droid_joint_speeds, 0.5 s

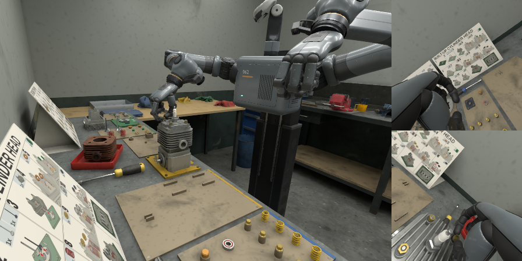R joints 83 64 -81 124 55 -75 87, 571 -85 178, -1 -1 -100, 100 -5 -1, 1, tips 16 34 106, 25 59 109, 6 45 63, -14 42 57. L joints 59 111 -44 121 94 -62 36, 539 375 317, 0 0 -100, -100 0 0, 6, tips 17 -30 108, 25 -62 109, 6 -44 75, -13 -40 66. Torso joints 669. Base. Camera 977 583 379, -62 -73 -29, -77 64 4

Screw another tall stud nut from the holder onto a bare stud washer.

[-0.05, 0.18, 0.14, -0.27, 1.13, 0.86, -2.40, 0.94, 0.000, -0.002, 0.000, 0.001, 0.008, -0.002, 0.000, -0.001, 0.004, 0.000, 0.000, 0.003, -0.01, 0.00, -0.01, 0.00, 0.00, 0.01, 0.00, 0.94, 0.000, 0.000, 0.000, 0.000, 0.000, 0.000, 0.000, 0.000, 0.000, 0.000, 0.000, 0.000, 0.004, 0.000, 0.000, 0.000]
